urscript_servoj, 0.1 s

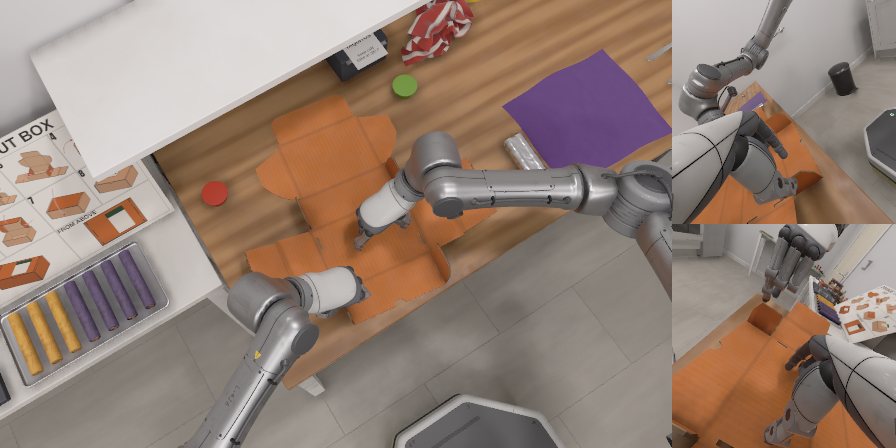R joints 56 37 -54 97 83 -65 -22, 629 -40 31, -7 0 -100, 14 99 -1, 58, tips 10 0 134, 16 102 135, 7 47 80, -11 44 71. L joints 50 52 -45 116 98 -68 -35, 542 100 97, -2 -10 -99, 15 98 -10, 18, tips 15 -27 134, 17 -75 136, 7 -47 80, -11 -43 71. Torso joints 718. Base. Camera 362 193 1136, 29 -14 -95, -53 -85 -3
servoj([0.9733, 0.6540, -0.9422, 1.6847, 1.4560, -1.1335, -0.3815]) # right
rq_move(111) # right
set_thumb([0.010, 0.000, 0.134]) # right
set_index([0.016, 0.102, 0.135]) # right
set_middle([0.007, 0.047, 0.080]) # right
set_ring([-0.011, 0.044, 0.071]) # right
servoj([0.8724, 0.9041, -0.7851, 2.0263, 1.7114, -1.1828, -0.6134]) # left
rq_move(211) # left
set_thumb([0.015, -0.027, 0.134]) # left
set_index([0.017, -0.075, 0.136]) # left
set_middle([0.007, -0.047, 0.080]) # left
set_ring([-0.011, -0.043, 0.071]) # left
set_torso([0.718])
set_base([0.000, 0.000, 0.0000])

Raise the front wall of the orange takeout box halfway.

servoj([0.9596, 0.6417, -0.9512, 1.6661, 1.4444, -1.1204, -0.3974]) # right
rq_move(112) # right
set_thumb([0.010, 0.001, 0.134]) # right
set_ring([-0.010, 0.044, 0.071]) # right
servoj([0.8510, 0.8940, -0.7990, 2.0154, 1.6903, -1.1703, -0.6325]) # left
rq_move(210) # left
set_thumb([0.014, -0.026, 0.134]) # left
set_index([0.016, -0.075, 0.136]) # left
set_ring([-0.010, -0.043, 0.072]) # left
set_base([0.000, 0.000, -0.0001])
